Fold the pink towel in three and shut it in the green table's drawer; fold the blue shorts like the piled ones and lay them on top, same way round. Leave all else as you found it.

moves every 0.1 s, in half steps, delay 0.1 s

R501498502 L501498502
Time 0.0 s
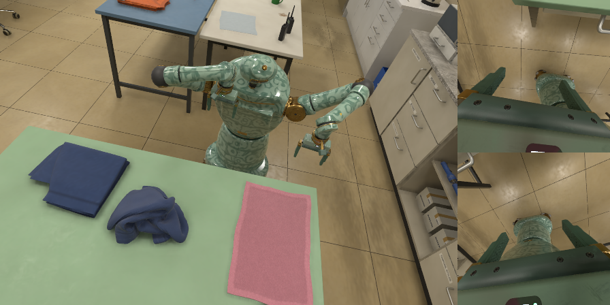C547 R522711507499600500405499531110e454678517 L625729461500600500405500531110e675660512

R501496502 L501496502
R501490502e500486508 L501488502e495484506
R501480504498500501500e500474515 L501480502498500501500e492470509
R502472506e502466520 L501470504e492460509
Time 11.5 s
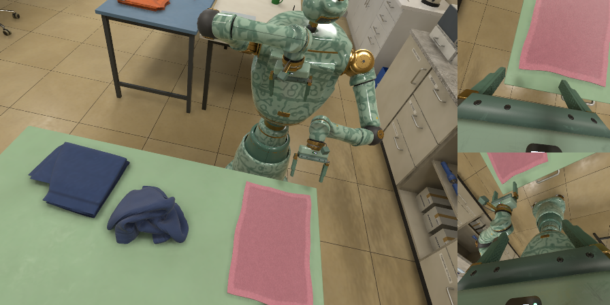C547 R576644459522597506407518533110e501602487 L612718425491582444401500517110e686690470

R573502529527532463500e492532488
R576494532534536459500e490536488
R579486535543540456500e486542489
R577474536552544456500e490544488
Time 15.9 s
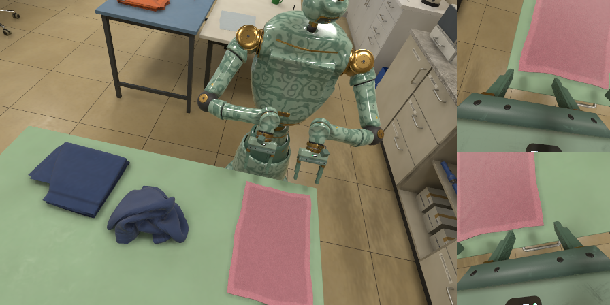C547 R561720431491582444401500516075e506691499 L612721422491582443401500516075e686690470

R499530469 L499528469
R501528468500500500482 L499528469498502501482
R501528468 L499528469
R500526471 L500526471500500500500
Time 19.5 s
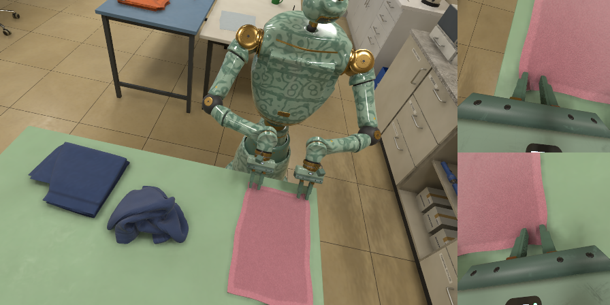C547 R561734420490582443401500517024e511692496 L611734411490582443401499517024e683691470

R504506499 L494506502
R504506499500500500495 L496506501502500499495
R506506498 L496506501
R504504501502500499495 L496506501502500499495
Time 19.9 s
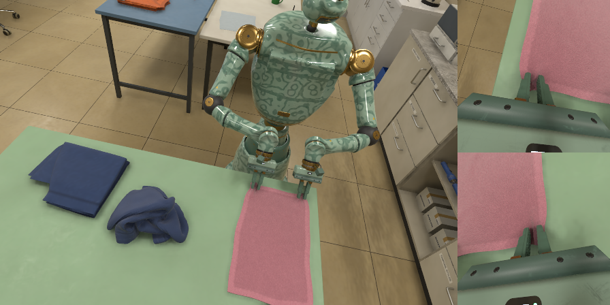C547 R562734419490581443401500517014e512692496 L610734411490581443401500517014e683691470

R504506501 L494506502
R504506499500500500497 L494504502502500499497
R506506500
R506506500 L496506499500500500500
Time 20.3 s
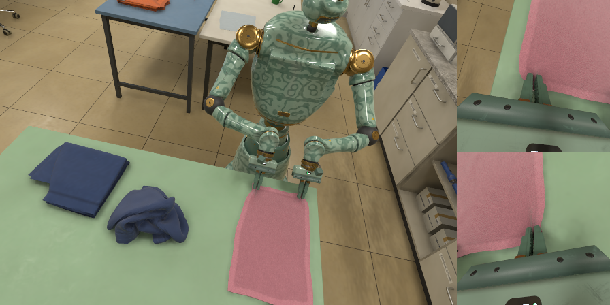C547 R563734419490581443402500517005e513692496 L609734412490582443401500517006e682691470

R506506500 L494506500
R506506500 L494506502
L494506502502500499490
hold
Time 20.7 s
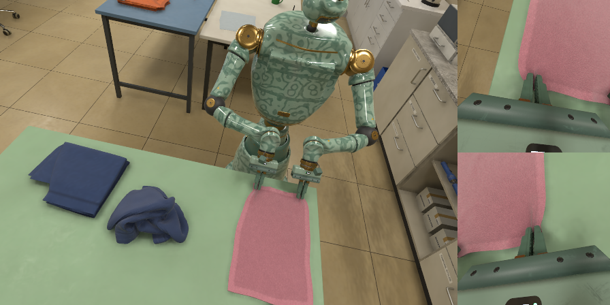C547 R564734419490581443402500517005e514692495 L608734412490581443401500517004e681691470

hold
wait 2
R502496508504498499500 L503498510504500501500
R501488516508498500500 L505490517506500500500
R499482519 L508484519506500498500
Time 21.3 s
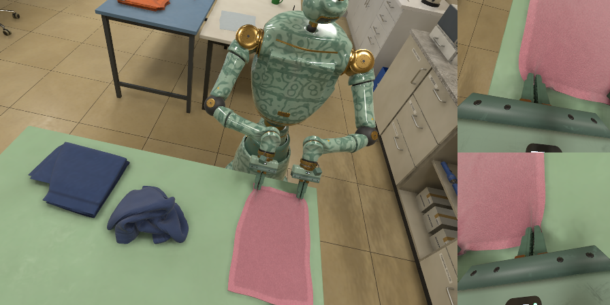C547 R564734420490582443401500517005e513692495 L608734412490582444401500517004e681691470

R500480523506500498500 L506482521506500498500
R504486534508500498500 L508486533508500500500
R507492546510500499500 L510492547510500499500
R510496553512500499500 L510496553512500499500
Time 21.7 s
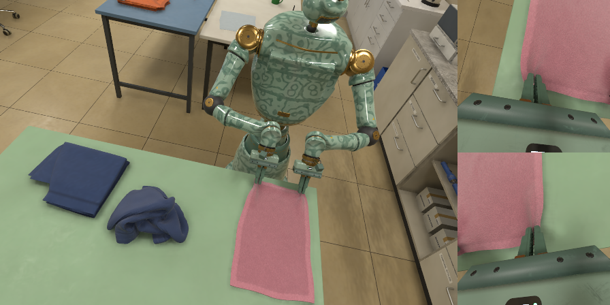C547 R565730425492585448401500516005e512693497 L610731417491585448401500517004e683691471

R510496553512500499500e495508512 L508496554512500497500
R509496552510500499500e495506512 L508496554512500497500
R509496552510500499500e498508513 L509496552510500497500
R510496553512500499500 L510496553510500499500
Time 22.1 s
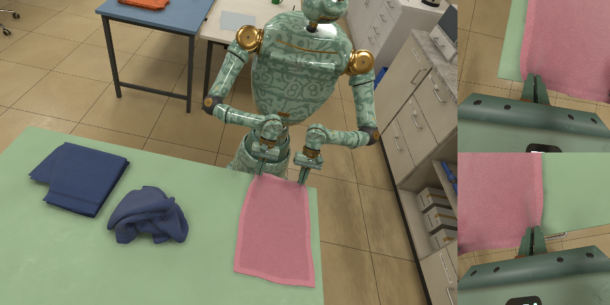C547 R566730436492589455401500516005e511695500 L612730429492589455401500517004e685693474

R510496553512500499500 L510498553512500499500e508502506
R510496553510500499500 L509496552512500497500
R509498552510500499500 L510496553512500497500
R509496552512500499500 L508496554512500499500
